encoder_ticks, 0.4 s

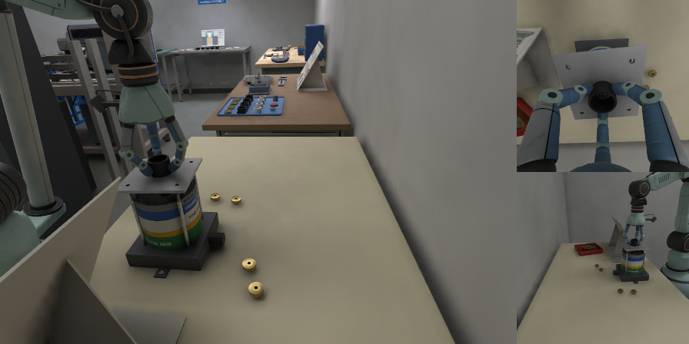R joints -11 -17 117 -2 69 -40, 292 55 196, 0 0 -100, 62 78 0, 33, tips 0 -25 146, 21 12 146, -21 12 146. Torso joints 168. Base. Camera 500 -430 431, -4 88 -47, 100 2 -5
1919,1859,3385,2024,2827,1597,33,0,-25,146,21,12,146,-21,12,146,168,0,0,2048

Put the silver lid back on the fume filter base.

1918,1862,3398,2021,2810,1633,18,0,-4,137,-5,-3,131,3,-3,131,168,0,0,2048
